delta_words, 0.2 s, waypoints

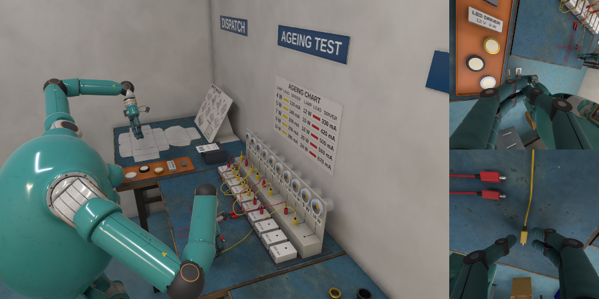R -82 791 791, -2 100 -3, 68 -1 -74, 24, tips 0 -21 145, 12 21 146, -12 20 146. L -426 594 1351, 24 86 -45, 41 -51 -75, 0, tips 0 5 144, 12 -3 146, -12 -3 146. Base. Camera 824, -2 45 89, 100 3 0

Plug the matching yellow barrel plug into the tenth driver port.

R down 12 tipaway 0 open 1i500500500m500501500 L right 0 open 1t500499500i500500499m500500499 B500500500
